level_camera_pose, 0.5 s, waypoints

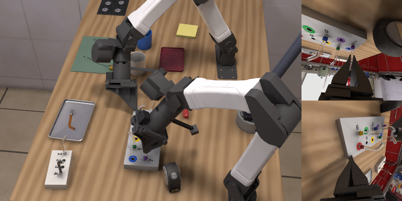R -64 1000 956, -2 76 -65, -4 -65 -76, 0. L -24 963 757, -60 79 -11, 14 -3 -99, 7. Camera 1832, -1 71 70, 100 1 0
R484750489498576435496435424000 L494741439440579489514497401007

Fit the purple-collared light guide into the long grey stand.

R484750489497576435496435424000 L494741439440579489514497401022
